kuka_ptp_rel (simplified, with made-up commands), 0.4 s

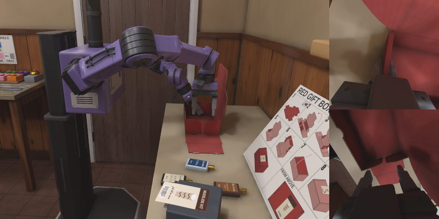R joints 122 32 60 97 -37 -91 -3, 507 -125 891, 0 0 -100, 100 -9 0, 66. L joints 74 42 95 121 -105 -103 113, 510 103 806, 57 2 -82, 4 -100 0, 13. Torso joints 625. Base. Camera 416 -1096 1245, -6 94 -34, 100 7 2

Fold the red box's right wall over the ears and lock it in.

R: PTP_REL {A1 6.99, A2 6.21, A3 -9.80, A4 3.77, A5 -0.03, A6 3.71, A7 26.16}
L: PTP_REL {A1 -0.08, A2 0.28, A3 -0.06, A4 0.27, A5 -0.16, A6 0.11, A7 0.02}
L: GRIP(3.8)
SET_torso({t1 1.2})
